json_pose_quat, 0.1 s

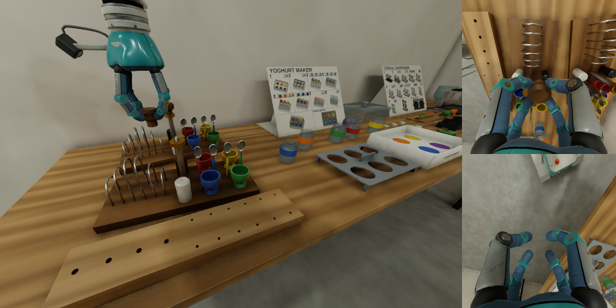R 387 -309 191, 1 -1 -100, 94 35 1, 34, tips 0 -23 123, 24 0 123, 0 24 123, -23 0 123. L 381 312 197, 0 2 -100, 1 100 2, 30, tips 0 23 122, 22 0 122, 0 -20 122, -22 0 122. Base. Head 24 30. Camera 159 37 284, 79 35 -50, 41 -91 0
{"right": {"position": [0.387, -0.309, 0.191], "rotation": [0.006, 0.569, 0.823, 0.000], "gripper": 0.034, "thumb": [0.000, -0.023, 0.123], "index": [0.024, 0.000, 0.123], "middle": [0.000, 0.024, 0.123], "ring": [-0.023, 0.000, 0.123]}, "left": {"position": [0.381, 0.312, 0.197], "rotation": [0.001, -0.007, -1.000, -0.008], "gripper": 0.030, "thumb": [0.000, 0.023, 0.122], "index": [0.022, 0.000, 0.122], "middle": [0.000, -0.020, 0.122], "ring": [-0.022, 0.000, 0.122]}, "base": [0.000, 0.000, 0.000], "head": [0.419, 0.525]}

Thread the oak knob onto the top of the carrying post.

{"right": {"thumb": [0.000, -0.023, 0.122], "index": [0.023, 0.000, 0.123], "middle": [0.000, 0.023, 0.123], "ring": [-0.024, 0.000, 0.123]}, "left": {"position": [0.390, 0.276, 0.199], "rotation": [0.000, 0.008, -1.000, -0.005], "gripper": 0.015, "thumb": [0.000, 0.012, 0.118], "index": [0.005, 0.000, 0.114], "middle": [0.000, -0.003, 0.114], "ring": [-0.004, 0.000, 0.114]}, "head": [0.417, 0.525]}
